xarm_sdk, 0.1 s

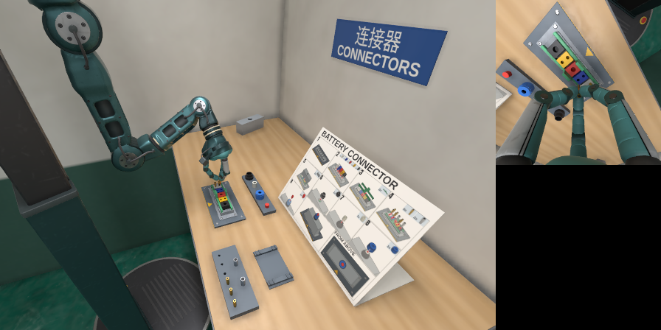R 326 -149 903, 0 0 -100, 6 100 0, 3, tips 0 -9 152, 9 5 152, -9 5 152. Base. Camera -83 -735 1432, 56 60 -56, 72 -69 -2
arm.set_servo_cartesian([326.4, -149.3, 903.2, 179.8, 0.0, 176.6])
arm.set_gripper_position(17)
arm.move_thumb(0.0, -8.7, 151.9)
arm.move_index(9.4, 5.4, 151.7)
arm.move_middle(-8.6, 4.9, 152.1)
base.move(0.0, 0.0, 0.0)

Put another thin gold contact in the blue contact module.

arm.set_servo_cartesian([327.0, -150.1, 892.2, 179.4, 0.9, 176.6])
arm.set_gripper_position(0)
arm.move_thumb(0.0, -0.5, 147.8)
arm.move_index(-1.3, -0.4, 145.9)
arm.move_middle(1.2, -1.1, 146.2)
